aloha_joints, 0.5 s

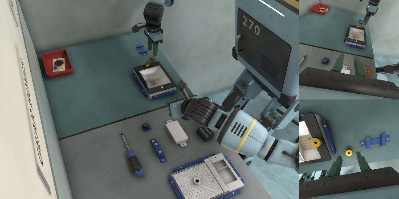R joints 55 84 -74 120 66 -63 -139, 302 -421 55, 0 0 -100, 1 -100 0, 44. L joints 62 34 -69 104 -93 45 -43, 413 -13 133, -1 -82 -57, -100 2 -1, 30. Torso joints 478. Base. Camera 801 574 873, -31 -62 -72, -91 42 2
[1.079, 0.601, -1.201, 1.811, -1.616, 0.792, -0.758, 0.28, 0.963, 1.459, -1.290, 2.097, 1.154, -1.099, -2.427, 0.40, 0.478, 0.000, 0.000, 0.000]

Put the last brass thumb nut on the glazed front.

[1.074, 0.599, -1.203, 1.806, -1.613, 0.790, -0.764, 0.28, 1.005, 1.401, -1.425, 2.025, 1.089, -1.023, -2.512, 0.40, 0.479, 0.000, 0.000, 0.000]
